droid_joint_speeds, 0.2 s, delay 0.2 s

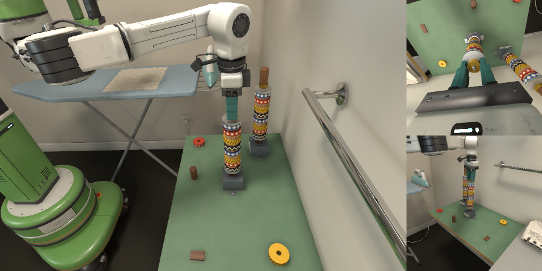R joints 50 98 -90 87 98 -91 37, 919 -143 306, 0 0 -100, 1 100 0, 29. Torso joints 386. Base. Camera 904 -669 640, -11 78 -62, 99 7 -9

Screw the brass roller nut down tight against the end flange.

[0.00, 0.08, -0.10, 0.00, 0.09, 0.09, 2.07, 1.00, 0.000, 0.000, 0.000, 0.00]
